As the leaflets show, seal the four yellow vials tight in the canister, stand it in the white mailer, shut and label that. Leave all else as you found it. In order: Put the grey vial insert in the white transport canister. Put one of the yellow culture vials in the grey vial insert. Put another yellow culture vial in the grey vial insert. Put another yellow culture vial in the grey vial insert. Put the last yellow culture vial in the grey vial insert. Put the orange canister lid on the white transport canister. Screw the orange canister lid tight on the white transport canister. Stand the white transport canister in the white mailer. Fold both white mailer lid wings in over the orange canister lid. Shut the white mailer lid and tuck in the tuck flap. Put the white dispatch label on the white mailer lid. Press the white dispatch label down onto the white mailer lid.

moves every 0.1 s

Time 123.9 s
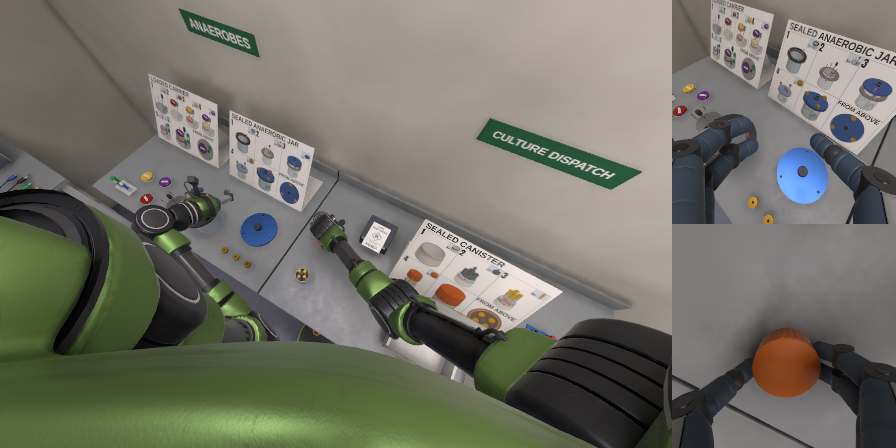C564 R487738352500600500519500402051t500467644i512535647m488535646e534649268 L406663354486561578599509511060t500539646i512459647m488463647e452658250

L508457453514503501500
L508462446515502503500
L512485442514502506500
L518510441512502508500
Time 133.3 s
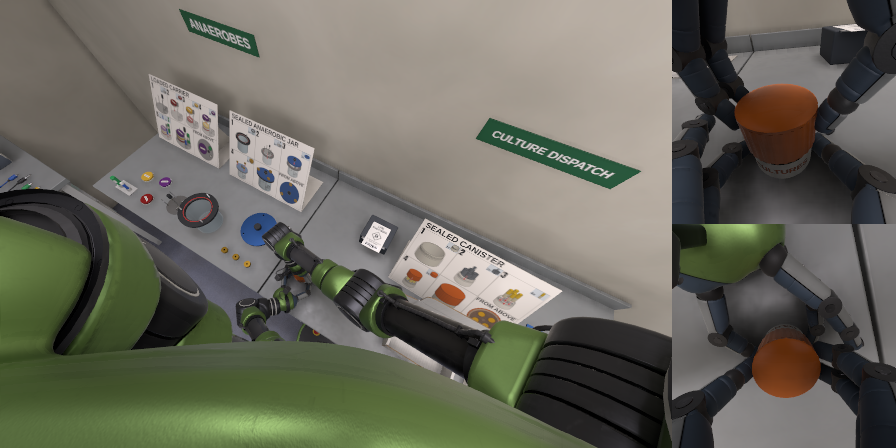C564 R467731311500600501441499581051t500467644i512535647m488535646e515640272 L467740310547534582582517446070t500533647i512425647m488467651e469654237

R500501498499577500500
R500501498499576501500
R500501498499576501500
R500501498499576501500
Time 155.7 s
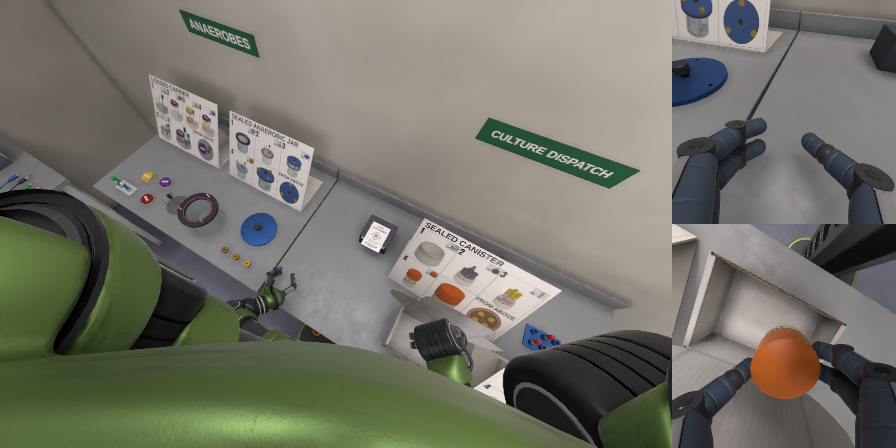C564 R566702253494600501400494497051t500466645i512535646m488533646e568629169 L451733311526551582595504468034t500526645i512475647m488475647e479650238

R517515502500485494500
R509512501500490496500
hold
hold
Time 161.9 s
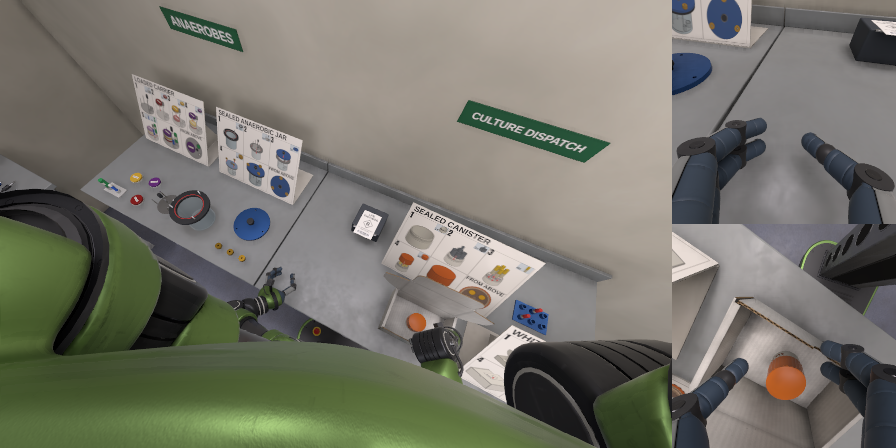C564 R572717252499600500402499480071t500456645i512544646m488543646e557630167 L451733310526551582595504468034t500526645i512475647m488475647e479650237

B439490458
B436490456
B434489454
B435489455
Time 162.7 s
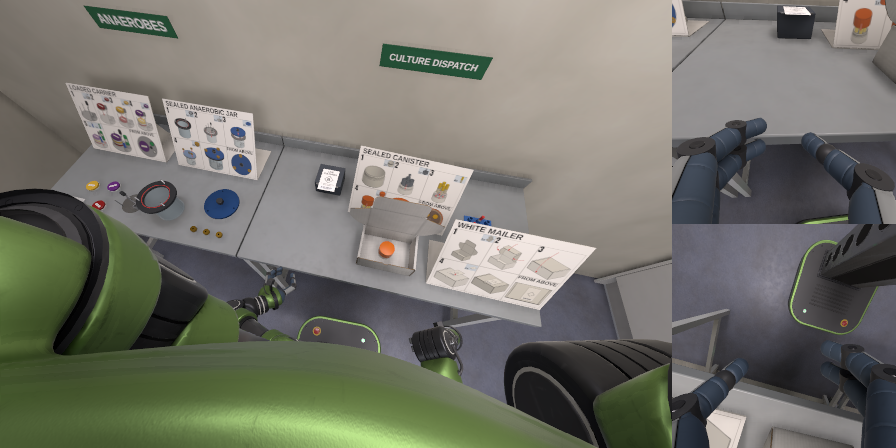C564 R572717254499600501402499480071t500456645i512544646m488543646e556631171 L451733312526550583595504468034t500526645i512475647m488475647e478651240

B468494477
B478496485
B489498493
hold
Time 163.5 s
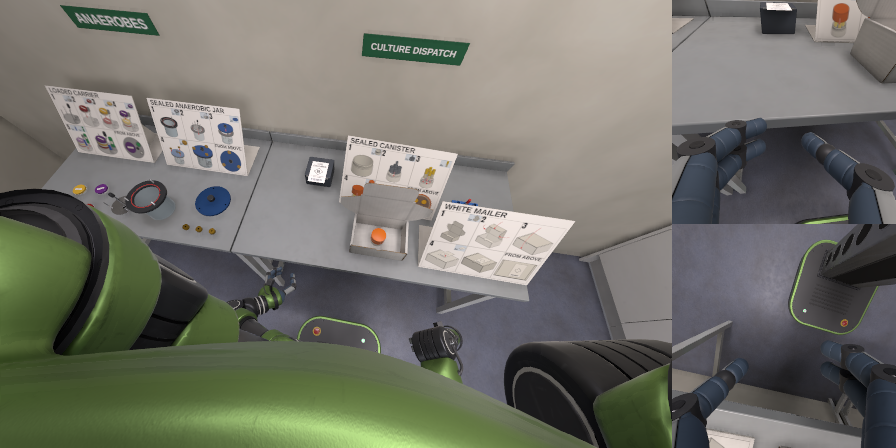C564 R572717253499600500402499480071t500456645i512544646m488543646e557631168 L451733311526551582595504468034t500526645i512475647m488475647e479651237

R498497509500504503500t500503500i500497500m500497500 L502498503501500499500
R496495521499508506500t500511500i500489500m500489500 L503498509501501498500
R492494534498514510500t500512500i500488500m500488500 L496499517503503496500
R489496541497517513500t500512500i500488500m500488500 L486501523505505494500
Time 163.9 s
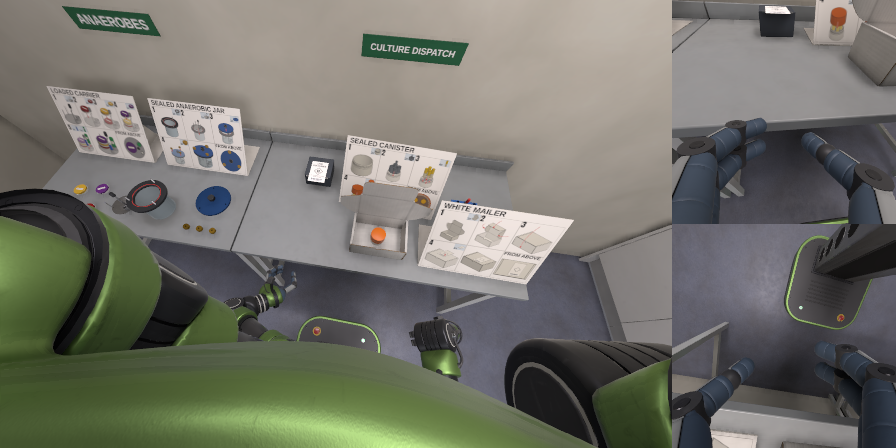C564 R571716257496600500401496485059t500462645i512538646m488538646e552635174 L452733313527550583594504467034t500526645i512475647m488475647e476651238

R486498542497520516500t500504500i500497500m500497500 L476502528507506491500
R485500540497520517500t500504500i500497500m500497500 L472502532508507490500
R485501537498521517500t500503500i500497500m500497500 L477500536506507490500
R485502534498521517500t500505500i500495500m500495500 L486497539504507491500
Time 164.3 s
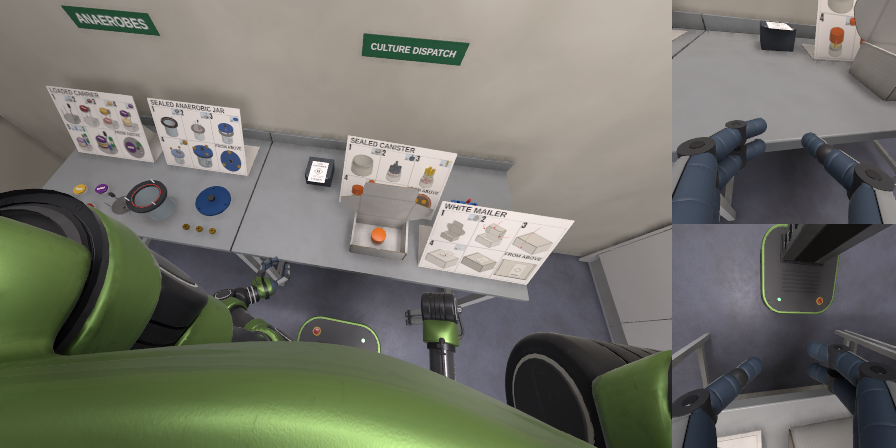C564 R567716270477597500403478508043t500470645i512530647m488530646e547644187 L445733322537540584592497461034t500526645i512475647m488475647e463656245

R486502533498521517500i500495500m500495500 L502493539501505494500
R486503532498521517500i500498500m500499500 L515490537498503497500
R487503531498522517500t500506498i500496499m500496499 L527487533496502499500
R487504530498522516500t500500501i500499500m500499500 L533486530495501500500
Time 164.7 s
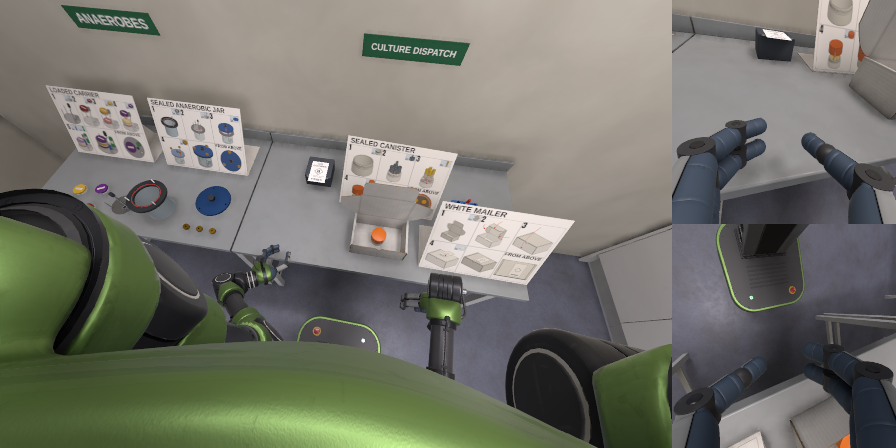C564 R562716280461592505413461530034t500475645i512526646m488526646e546650199 L447731334543538582590492457034t500526645i512475647m488475647e455657248

R487503529499523515500t500499500 L537486527494500501500
R487503528499523515500 L538486525494499502500
R487502527499523514500t500499500 L538486524493498502500
R488502526498523514500 L539486522493498503500
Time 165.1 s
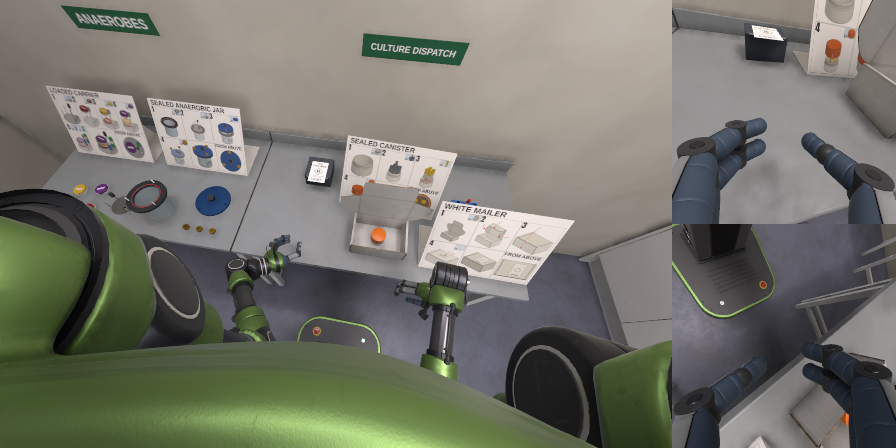C564 R557717289449585515430449550034t500474645i512525646m488525646e547653208 L458727342542545579590491457034t500526645i512475647m488475647e454657243

R489502526498524513500 L540485521493498503500
R490502526498524513500 L541485521494498503500
R491502525497524513500 L541485520494498503500
R492501524497524513500 L542486519493498503500
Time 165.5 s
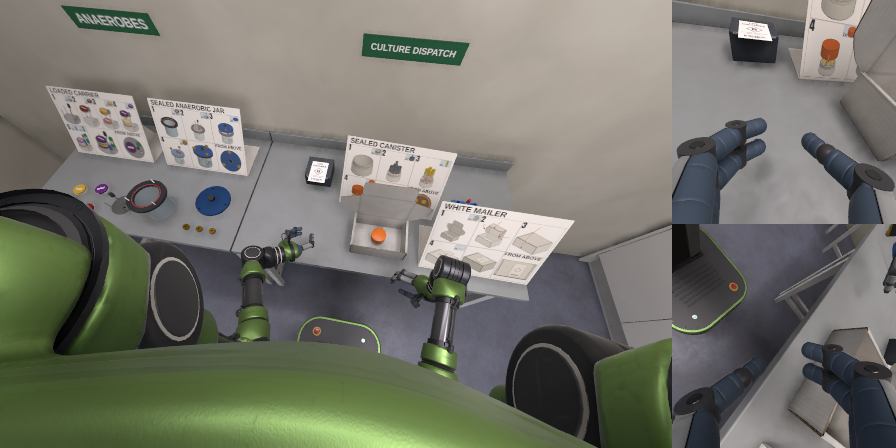C564 R554718296444579525449443564035t500474645i512526646m488525646e548655213 L469723348539551576591491460034t500526645i512475647m488475647e451656239

R493500523497524513500 L542486518493498503500
R494499522497524512500 L542486517493497503500
R495498522496524512500 L543487516493497504500
R495498521496524512500 L543487516494497504500
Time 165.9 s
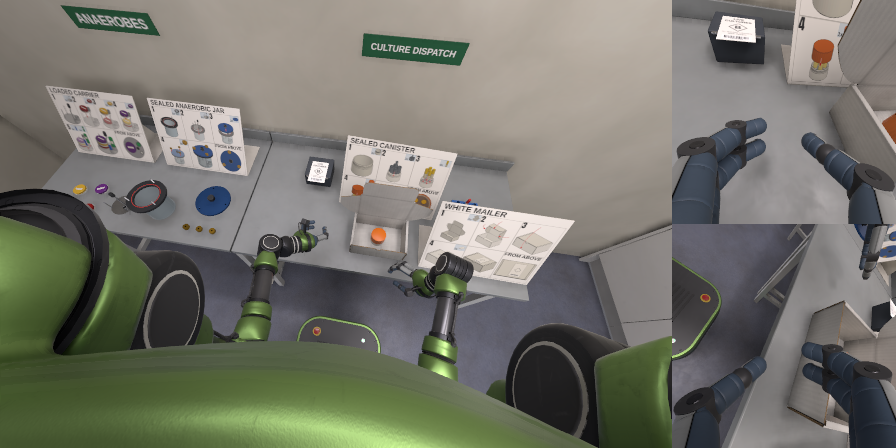C564 R552718305442572539478440577035t500474645i512526646m488525646e549656217 L483719355534560573593491463034t500526645i512475647m488475647e447657240

R496498521495524513500 L544487514494497504500
R496497521495523513500 L545487512494496504500
R498496520495523513500 L546488508494495504500
R498495519495523513500 L546489503495493505500
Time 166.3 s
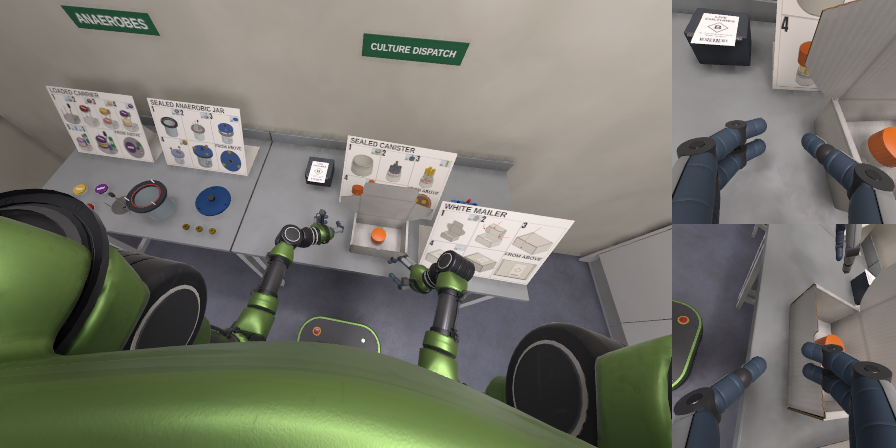C564 R551717311444567548503443582035t500474645i512526646m488525646e549657220 L495717358529565570594493467034t500526645i512475647m488475647e444657245

R500494518495523513500 L543492492497492505500
R501493517495523514500 L539494481500490504500
R502491516494523514500 L533492473503491503500
R503490515494523514500 L527490471505492502500
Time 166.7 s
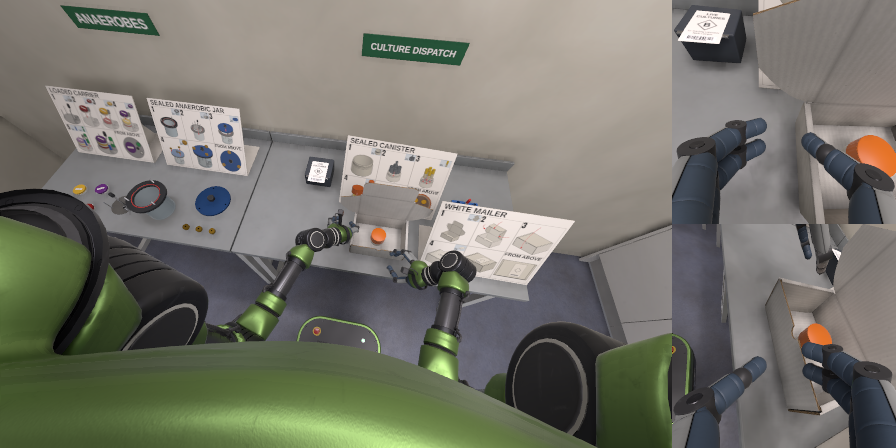C564 R551715318448562559534451580035t500474645i512526646m488525646e549657222 L509714355518569571597498477034t500526645i512475647m488475647e442657246

R505488514494523514500 L522490480506494501500
R507486512494522514500 L519495490505496500500
R510483511494522514500 L514500499504498499500
R513480509493522514500 L509505503
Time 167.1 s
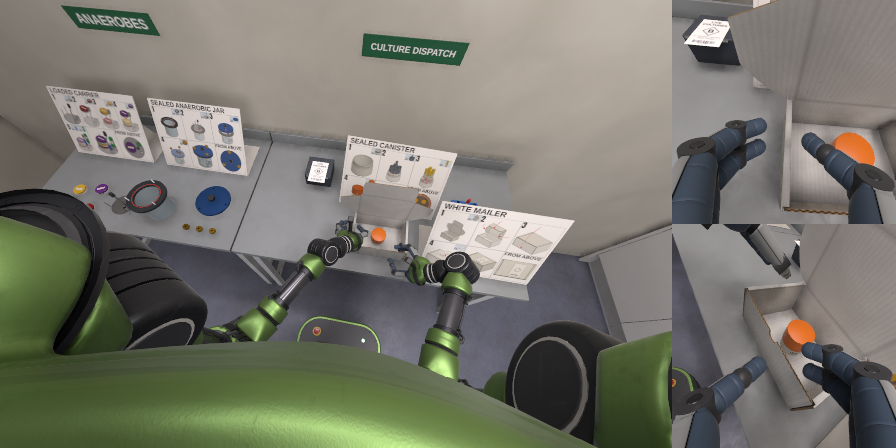C564 R553711323455559567559463572035t500474645i512526646m488525646e549657223 L515712351513565575598500483034t500526645i512475647m488475647e439657246

R516476506493522515500
R518472504493522515500 L501503502
R520469503493521515500
R522466503493521515500
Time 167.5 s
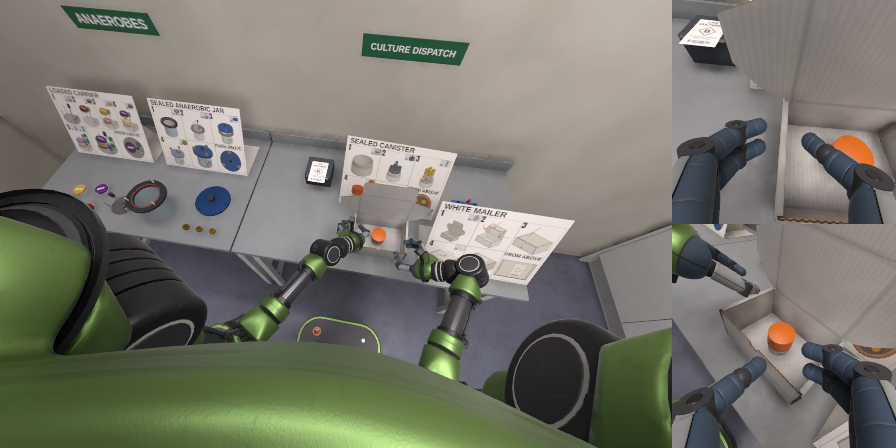C564 R557705324461558572577477560035t500474645i512526646m488525646e547657222 L516713352513564576598500483034t500526645i512475647m488475647e440657246

R522465506494521515500
R521465510494520514500
R515471514496516511500
R509478516497512508500
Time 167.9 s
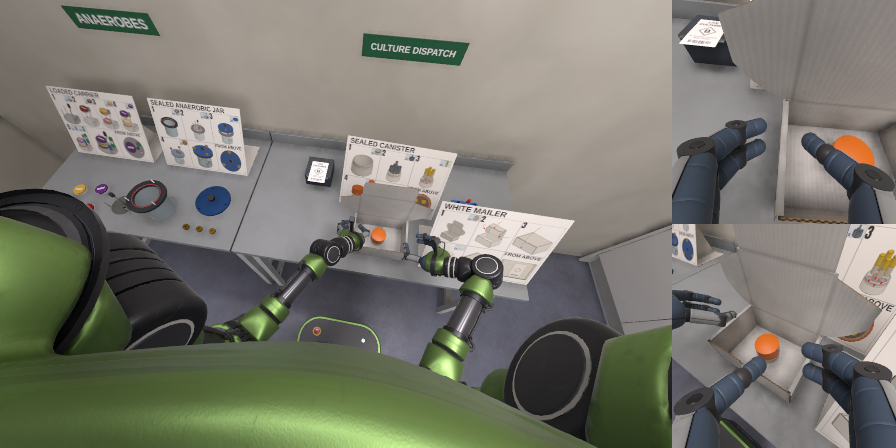C564 R565693327469558576591496541035t500474645i512526646m488525646e547657223 L516714352513564576598500483034t500526645i512475647m488475647e440657247

R504487512499508505500
R501493507
R500497502500502501500
hold
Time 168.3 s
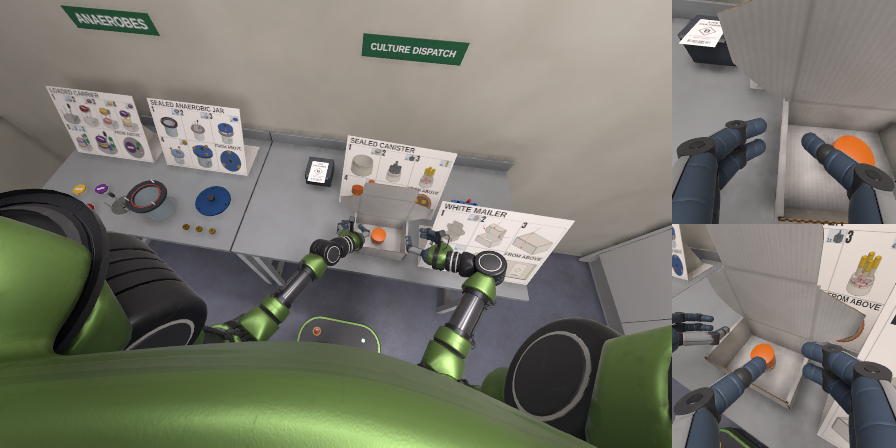C564 R566690331472558577594500534035t500474645i512526646m488525646e548657224 L516714352513564576598500483034t500526645i512475647m488475647e440657246

hold
hold
hold
R500499499
L500499498
R500499498
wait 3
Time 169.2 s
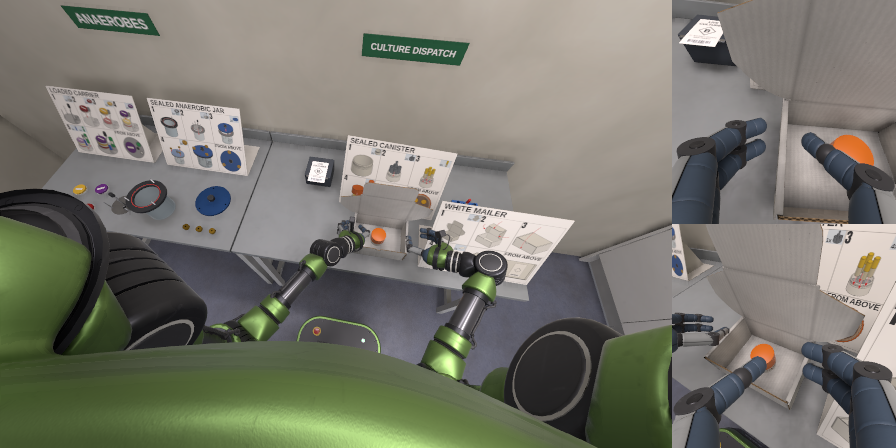C564 R566690331472558577594500534035t500474645i512526646m488525646e548657224 L516713352513564576598500483034t500526645i512475647m488475647e440657246

R499499499
hold
L499500500
L500508501
L500517502
L501526503
L501529504
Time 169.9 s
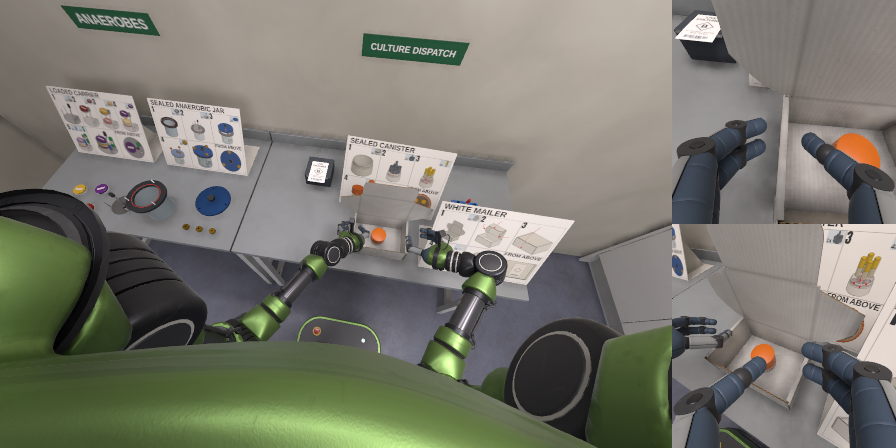C564 R566690331472558577594500534035t500474645i512526646m488525646e547657224 L516718352513564576598500483034t500526645i512475647m488475647e441657248

L501527504
L500523503
L500515501
L499508500
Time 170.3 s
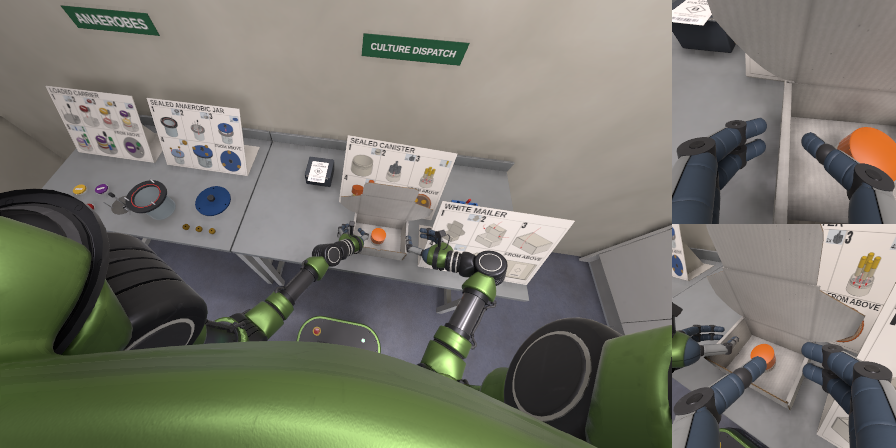C564 R566690331472558577594500534035t500474645i512526646m488525646e547657224 L517725354513564576598500483034t500526645i512475647m488475647e443658250

hold
hold
hold
hold
Lt500495500i500505500m500505500
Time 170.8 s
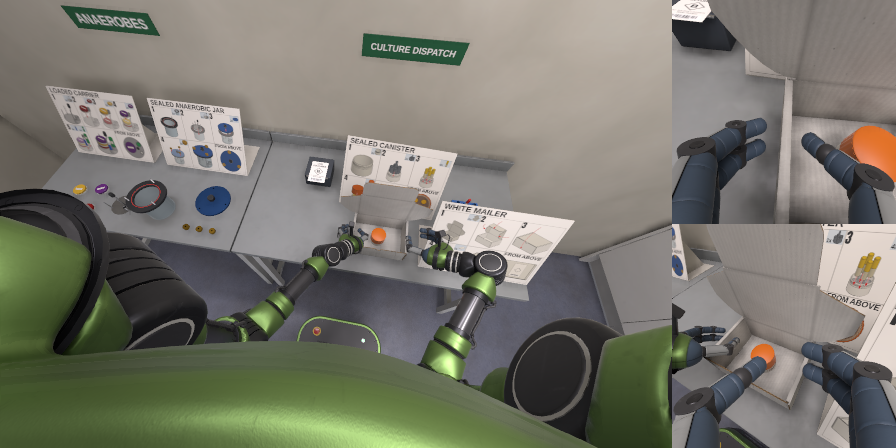C564 R566690331472558577594500534035t500474645i512526646m488525646e547657224 L517726354513564576598500483034t500526645i512475647m488475647e444658251

hold
L500499499i500505500m500506500
Lt500495500i500505500m500506500
Lt500495500i500505500m500505500
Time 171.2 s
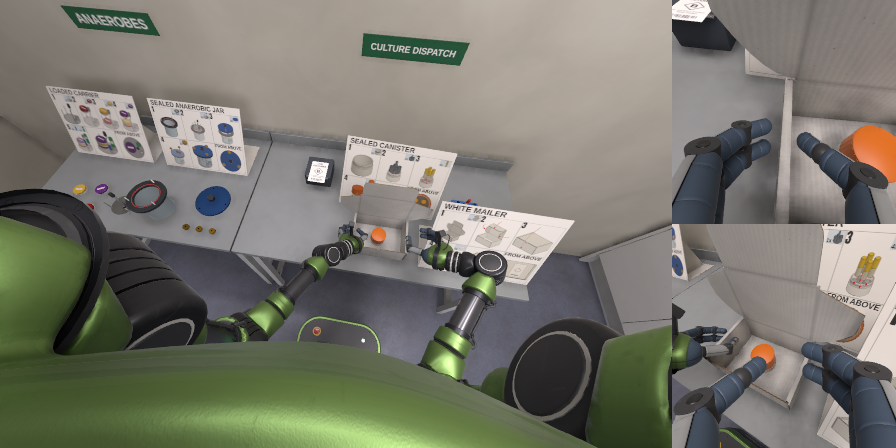C564 R566690331472558577594500534035t500474645i512526646m488525646e547657224 L517726354513564576598500483023t500521645i512480647m488481647e443658251

Li500505500m500506500
Lt500495500i500505500m500506500
Lt500495500i500505500m500506500
Lt500495500i500505500m500506500
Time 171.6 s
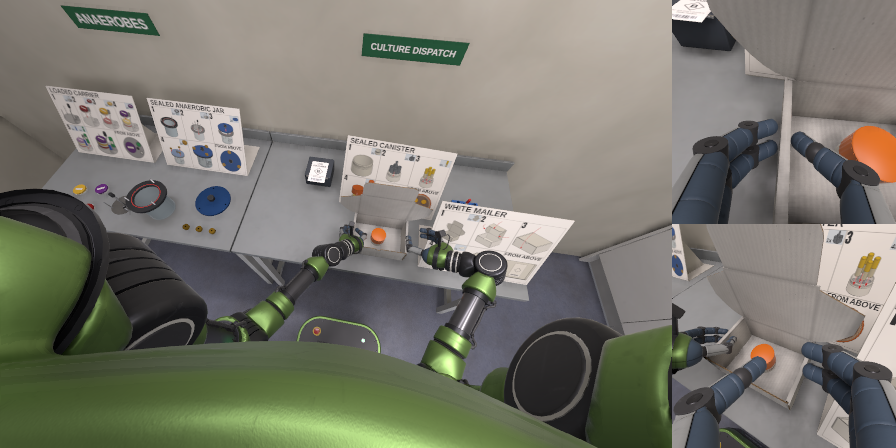C564 R566690331472558577594500534035t500474645i512526646m488525646e547657224 L517726354513564576598500483012t500516645i512485647m488487647e443658251

Lt500495500i500506500m500506500
Lt500501500i500506500m500501500
Lt500498499i500501499m500503498
Lt500495498i500503498m500505498
Lt500491496i500504497m500507497
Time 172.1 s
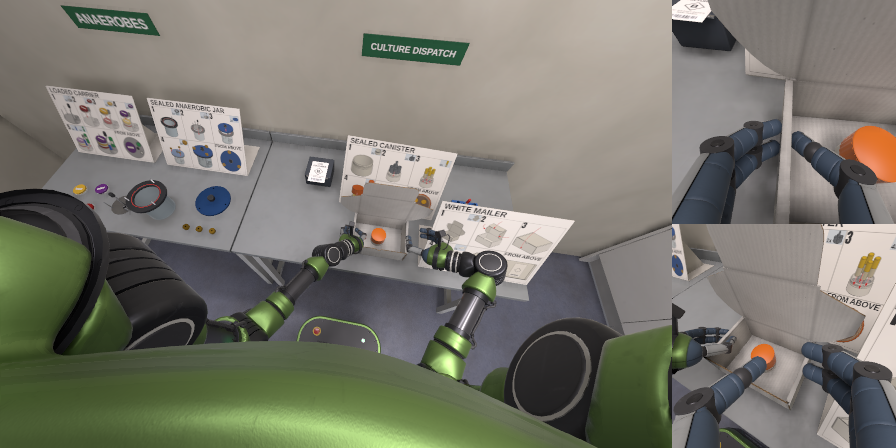C564 R566690331472558577594500534035t500474645i512526646m488525646e548657224 L517726354513564576598500483006t500513646i512490647m488490647e444658251

Lt500490496i500506497m500508497
hold
hold
hold
Li500506498
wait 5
L498499499
L496499498
L490499497
